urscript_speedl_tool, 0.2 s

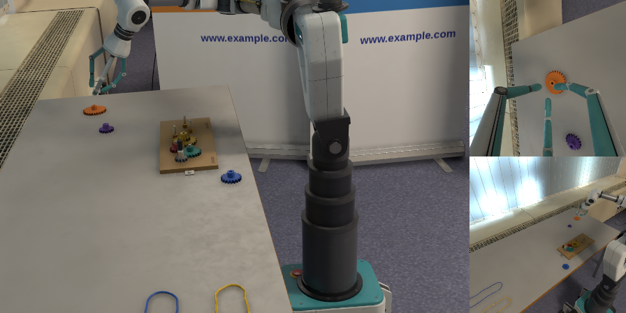R -469 638 1927, -52 84 12, 72 51 -46, 31, tips 0 -21 200, 19 11 199, -19 11 200. Base. Camera 720, -2 42 91, 100 5 0

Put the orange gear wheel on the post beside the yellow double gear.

speedl(in_tool([0.000, -0.008, 0.014, -0.15, 0.05, 0.00]), a=5)
rq_move(210)
set_thumb([0.000, 0.000, 0.000])
set_index([0.000, 0.000, 0.000])
set_middle([0.000, 0.000, 0.000])
set_base([0.000, -0.002, 0.00])
